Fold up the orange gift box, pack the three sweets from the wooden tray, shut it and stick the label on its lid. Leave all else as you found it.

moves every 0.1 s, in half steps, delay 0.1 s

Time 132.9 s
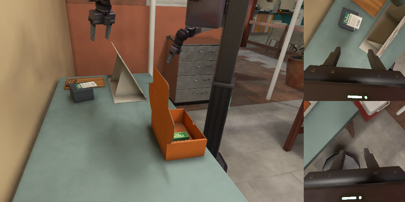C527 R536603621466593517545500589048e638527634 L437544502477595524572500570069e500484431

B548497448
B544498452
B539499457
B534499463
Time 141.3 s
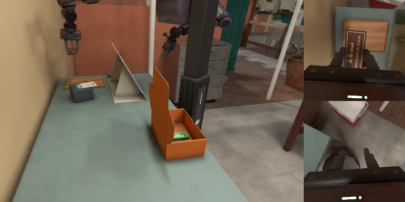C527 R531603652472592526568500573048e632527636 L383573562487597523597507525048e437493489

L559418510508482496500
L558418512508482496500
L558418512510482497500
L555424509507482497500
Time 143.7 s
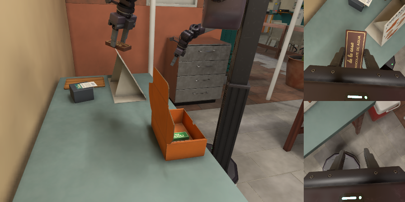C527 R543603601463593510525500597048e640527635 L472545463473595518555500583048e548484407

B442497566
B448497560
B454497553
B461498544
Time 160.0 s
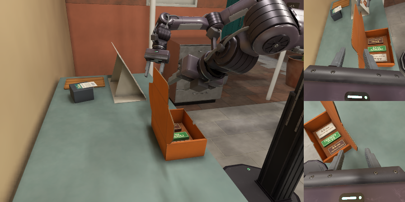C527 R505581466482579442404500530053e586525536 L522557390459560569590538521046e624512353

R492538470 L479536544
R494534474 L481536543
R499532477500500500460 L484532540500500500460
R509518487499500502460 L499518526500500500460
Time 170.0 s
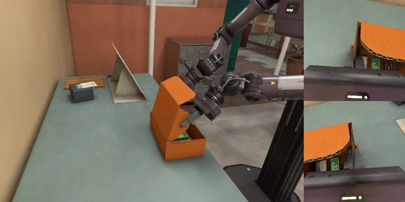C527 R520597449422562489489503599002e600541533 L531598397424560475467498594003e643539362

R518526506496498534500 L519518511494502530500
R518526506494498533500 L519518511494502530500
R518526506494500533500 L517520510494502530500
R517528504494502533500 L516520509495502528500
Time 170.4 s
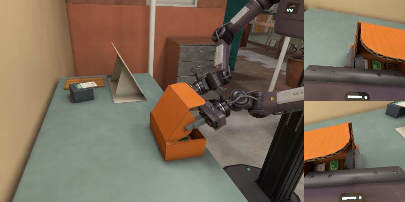C527 R524602450409538485487506599002e599542529 L535602398411536472468495595003e642542367

R517528504494502533500 L513520509494502530500
R515526506496502529500 L513520509493502527500
R510516503498502516500 L511510508497502515500
R506506502501502506500
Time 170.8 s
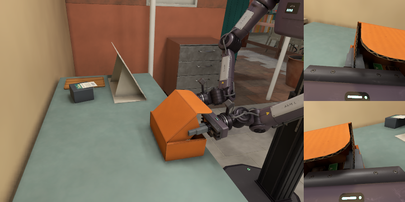C527 R526607450402513484485509598002e607548516 L538607399405512471470493595003e642549380

hold
hold
L502498501500500500500
hold
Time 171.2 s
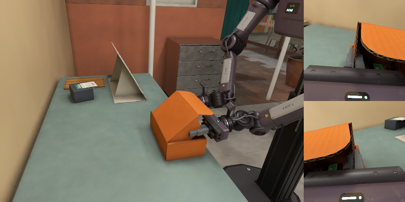C527 R527607450402511484485509598002e608549514 L538607399405509470470493595003e642550382

hold
hold
L502496501500500500518
hold
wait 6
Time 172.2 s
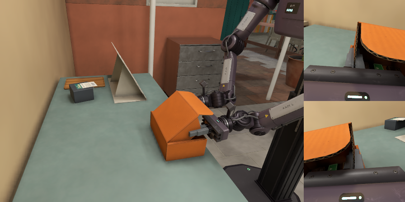C527 R527607450402510484485509598002e608549514 L538607399405509470470493595008e642550382

L506500502
L535498510500504497500
L572492519496508495540
L594486520492510497540
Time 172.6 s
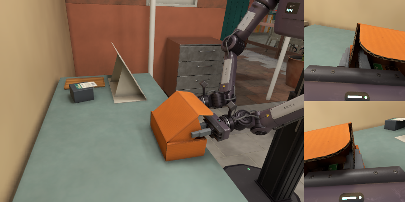C527 R527607450402510484485509598002e609549513 L541607400405510471471494595021e644550380

L593482515488510496528e565500460
L579472507484512491500e575490450
L563462498479518488500e559472434
L546458498476520485500
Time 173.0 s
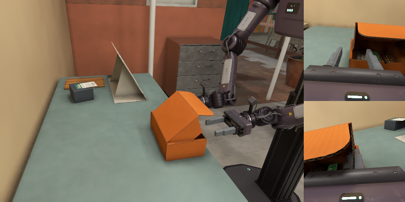C527 R527607450402510484485509598002e609549513 L561603403403514478479503598061e658548369

L535462503477520484500
L520464510477520484500
L507466515476522485500
L499468519478522487500
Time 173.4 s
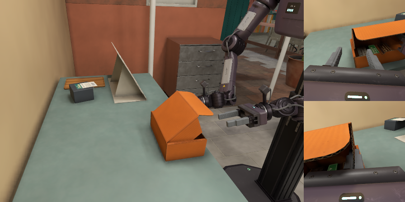C527 R527607450402510484485509598002e609549513 L569594403403523490496522597063e663538355

L492468521478520487500
L491470523476520485500
L491470523477522484500
L491470523477522484500
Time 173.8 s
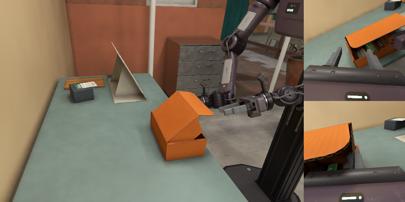C527 R527607450402510484485509598002e609549513 L567587408406533501515539591063e662530348

L489470522476522485500
L487472525478522487500
L486474527479520485500
L484478530477520484500e471472489
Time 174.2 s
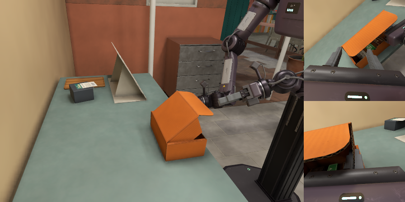C527 R527607450402510484485509598002e609549513 L565581413411545510534551579063e660523342

L478480534477522484500
L472486539477522484500
L466494544477522484500
L460498550477522484500
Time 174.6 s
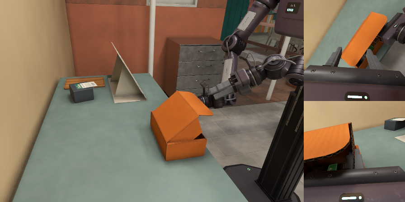C527 R527607450402510484485509598002e609549513 L560577420419557514553559561063e653519342

L457500553476520485500
L457502553476520485500
L456504555477522484500
L454504554477522484500
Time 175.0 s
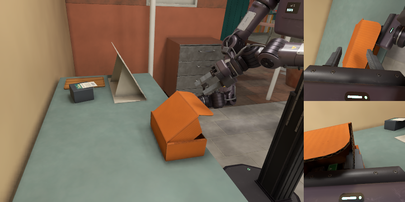C527 R527607450402510484485509598002e609549513 L549577431429568515567561541063e638523350

L457504550477520484500
L469518537482514487500e441502559
R500502500501500498518 L483534520490508493500
L494528505497504498500
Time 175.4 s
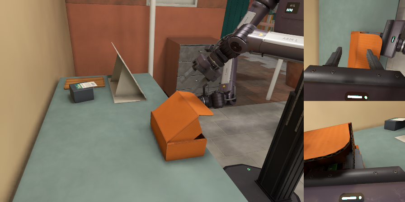C527 R527607450402510484485509598002e609549513 L540579441439578513579558521063e623526364

hold
hold
hold
L503500500
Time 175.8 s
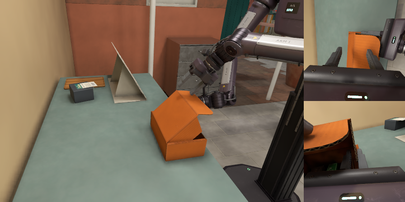C527 R527608450402510484485508598021e609549513 L539583442440579513580558519063e622526366

R503496502
R535492510504498501500
R572486519506494502540
R583486528507490500540
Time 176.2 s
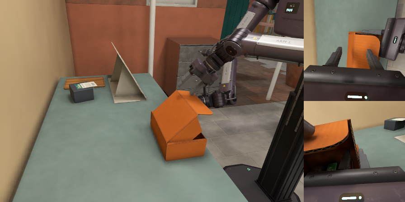C527 R530607451402511483484507598020e609549516 L539583442440579513580557519063e622526366

R573488532511484498540e510498576
R540490531515478496540e502486587
R509492529516474492540e483468586
R491492526517472490540
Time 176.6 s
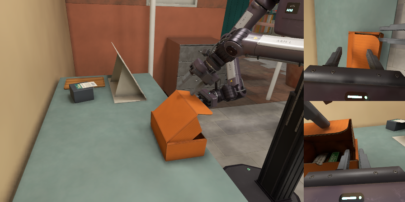C527 R544605457405515473472499596030e610548533 L539583442440579512580558519062e622526366

R490496527518472488536
R493496527515472489500
R494496525515472489500
R492496521518470488500
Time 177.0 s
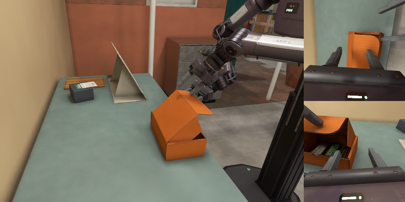C527 R542604463414527456452490587079e604536550 L539583442440579512580557519063e622526366

R492498519518470488500
R491500513518472488500
R490500507518472488500
R489500502518472488500e475452514
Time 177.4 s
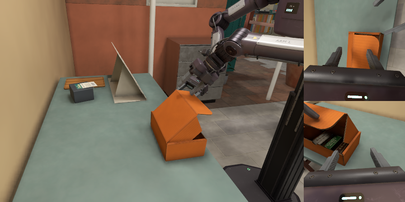C527 R540604468428541444434484573080e600523561 L539583442440579512580558519062e622526366

R488502499515472489500
R486502495517472490500
R487504491518470488500
R487502488518470488500
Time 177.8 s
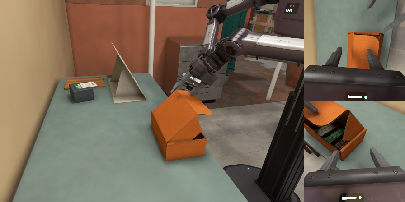C527 R537605468445554436418482555080e595514563 L539583442440579512580558519062e622526366

R487504488518472488500
R487504488517472490500
R485504487519472491500
R486504485520472490500
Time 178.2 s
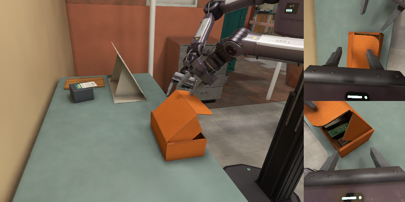C527 R533606465465567434407483532080e589509559 L539583442440579512580558519062e622526366

R486502485518472488500
R485502487517472490500e458478438
R484502488519470491500e459480429
R484502488519470491500e466486427
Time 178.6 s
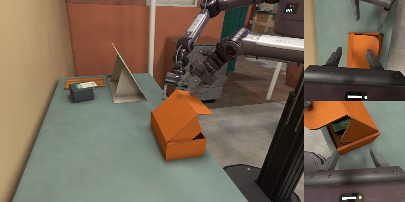C527 R530607462485578439401488509080e581505548 L539583442440579512580558519063e622526366

R487504488517472490500e467490415
R487504491518472488500e475492408
R485500490519474491500e479496402
R490498493513482495500
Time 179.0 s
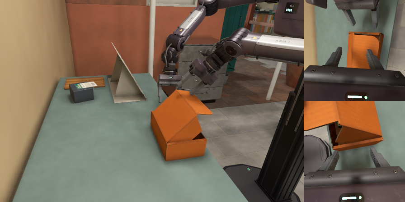C527 R526608460505586449401497485080e574502531 L539583442440579512580558519062e622526366

R498496496
hold
hold
hold
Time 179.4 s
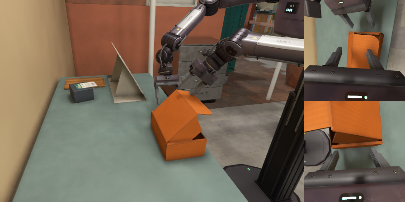C527 R524608459511588455403500477080e573501523 L539583442440579513580558519062e622526366

hold
hold
R506498499 L501498498
hold
hold
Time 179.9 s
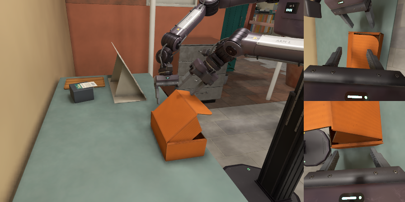C527 R524608459511588455403500477080e573501523 L539583442440579513580557519063e622526366

R504510488
R506524475500498500500
R506526477
R503522490 L501502498
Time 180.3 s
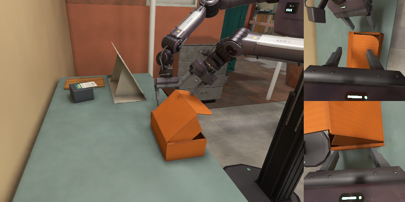C527 R525611456511588454403500477080e573504520 L539583442440579512580558519063e622526366

R504520498 L501514498
R504518498 L503526500
L500532500500498500500
L496532499
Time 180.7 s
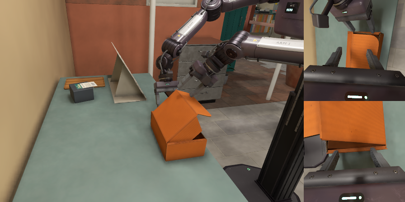C527 R525614455511588454403500477080e574507516 L539586442440579512579558519062e622526366

L490532497
L485532497
L483528496
R504516501 L483528496
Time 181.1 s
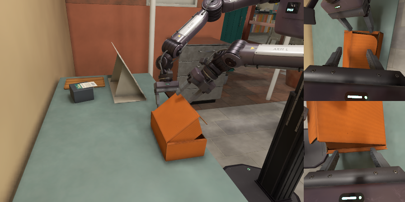C527 R525614455511588453403500477080e574507515 L537593441440579512580557520063e622527367

L483530496
L483528496
L488516496
hold
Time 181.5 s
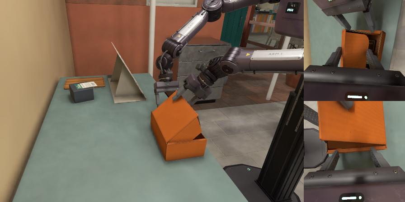C527 R525614455511588453403500477080e574507515 L534599441440579512580557520063e621528369

hold
L496508499502500487500
L496514499506500475500
L500522500506500477500
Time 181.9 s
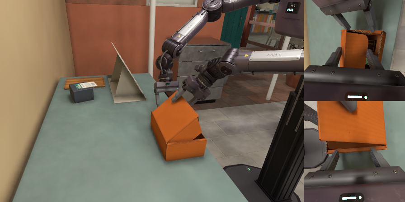C527 R525614455511588453403500477080e574507515 L534600441443581513582554520063e620529371

L504530501504500483500
L510532500503500485500
L514528500503500485500
L520518502
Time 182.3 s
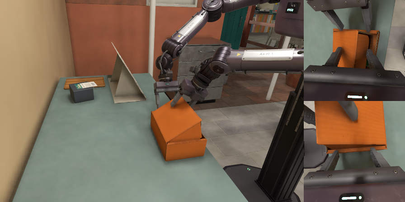C527 R524614455511588453403500477080e574507515 L535605441455588516588542522063e619530375

L528510505
L531516505
L525526503500500497500e503504500
L518536503
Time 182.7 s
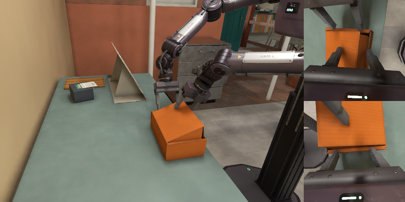C527 R524614455511588453403500476080e574507516 L539608442457589516589539522063e620531375

L510536503
L509534501
L507528500
L504516501
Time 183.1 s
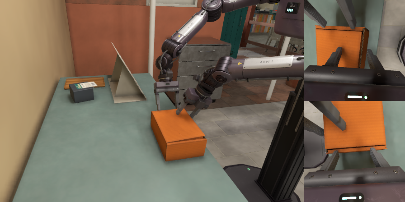C527 R524614455511588453403500476080e574507516 L541615443458589516590538522063e621533376

hold
hold
R504494505 L509474494
R503470512 L518442486
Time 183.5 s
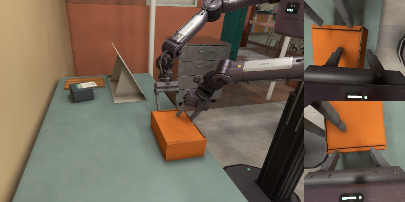C527 R524614455511588453403500476080e574507516 L542617443458589516590538522063e621533376

R499438526 L527418473
R497422539 L536416467
R500446527 L526446477
R503482510
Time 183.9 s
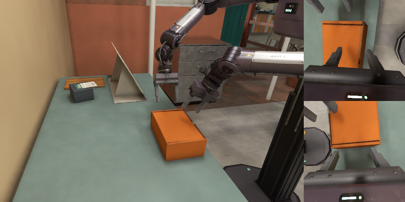C527 R523604460511588455403500477080e572498526 L547602437458589516590538522063e625530367

L500498500
hold
hold
hold
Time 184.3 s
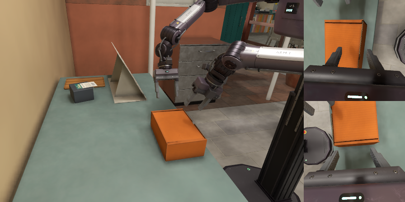C527 R523602461511588455403500477080e572497527 L548600436459590516590538522063e626530366

R507496500
R506496502
hold
L503500500
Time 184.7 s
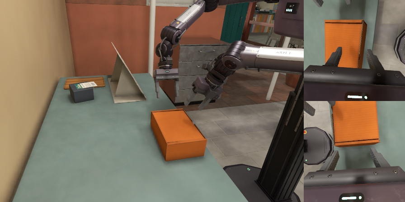C527 R524601461511588455403500477080e572497527 L548600436459590516590538522063e626530366

hold
hold
R518494513500514500460 L496494482503504512476
R533490526501530498460 L488490465507508527500
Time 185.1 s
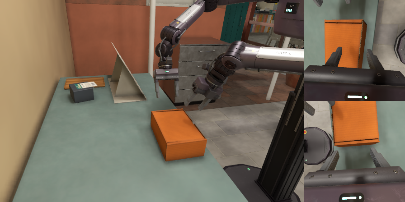C527 R523602461511588455403500477080e572497527 L548600436459590516590538522063e626530366

R538486529504534498460e518490567 L489486457510508531500
R539484528504534498500e518488557 L491486457510508531500e543480450
R535486530503534500460e521492557 L488486455507508532500
R534488529501534498464 L485486455507508532500
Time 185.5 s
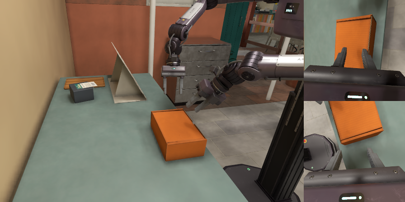C527 R531599467501589455400501501056e576494543 L545598428442578524581555520039e636526354

R534488529502532497500 L487488459510508531500
R534488532504532498500 L487486459510506531500
R535488530503534500500 L489486457508506530500
R538486529501534498500 L491486457508508533500
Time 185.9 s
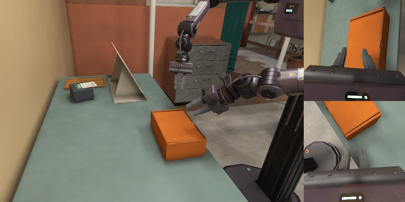C527 R538597474490590458404502527020e582493556 L542595419427560532567571519039e645524347

R537488531502534497500 L490484459508508533500
R534488532504534498500 L491486457508506530500
R535488530504532498500 L490484459508506530500
R537488531501532498500e523490526 L491486461506508529500
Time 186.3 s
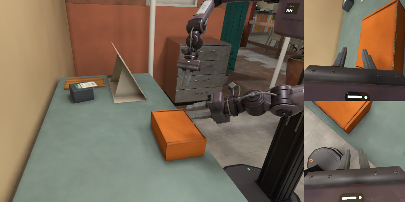C527 R546594481481591464415502552020e589493565 L539592409417539540550584521039e650524345

R536488533501534498500 L497492476504506518500
R536488533504534498500
R538490532504532498500 L502498501
R538488532501534498500
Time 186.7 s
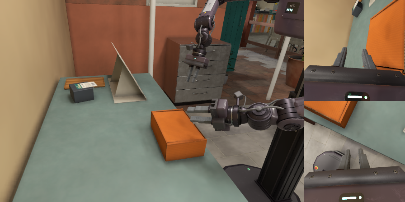C527 R553591488474592472431502572020e595491571 L538590403414526544538590522039e652525346

R536488533503534500500
R536488533504532498500 L502498501
R538488532504534498500
R538488532504534498500
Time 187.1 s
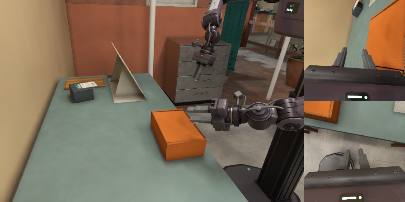C527 R561589496469593481452502588020e600491575 L538590403414526544538590522039e652525346

R538488532502534497500
R534488532501532498500
R522494518503518500500
R508498506
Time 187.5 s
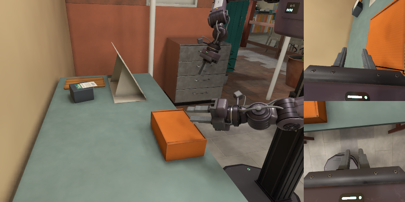C527 R569586503466594491477501597020e604491578 L538590403414526544539590522039e652525346

R502500501500500500500
hold
hold
R503498500
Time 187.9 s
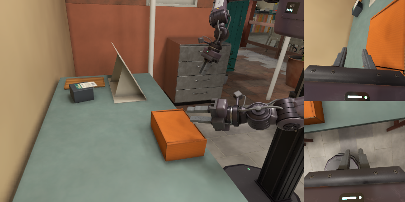C527 R570586503466594493479500598020e604491578 L538590404414526544539590522039e652525346

hold
B502500499
B506498496
B512496491
B519494487
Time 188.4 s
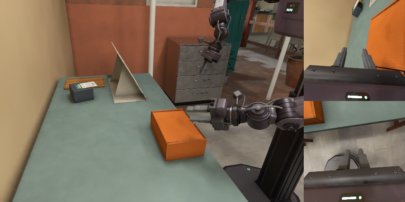C527 R569586504466594493479500598020e603491578 L537590404414526545538590522039e650525346

B525492482
B530489478
B535488475
B540487472
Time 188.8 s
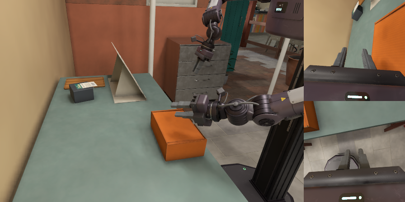C527 R560586511466594495484500599020e598491583 L522590413417526549540590520039e632525349

B543485469
B546484466
B548483465
B550482464
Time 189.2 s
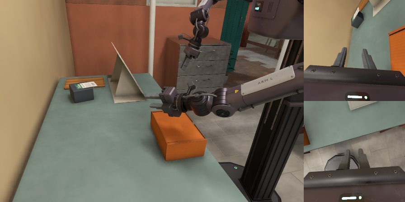C527 R545586524465594498494500600020e590491593 L498590430422526557541590516039e602525356

B551482463
B551482463
B550482464
B548483465
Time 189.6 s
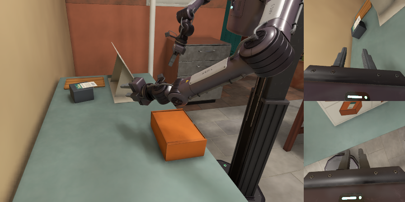C527 R529586542466594502505500600020e582491605 L471590455429526565543590511039e566525369

B546484467
B543486469
B539487472
B534488475
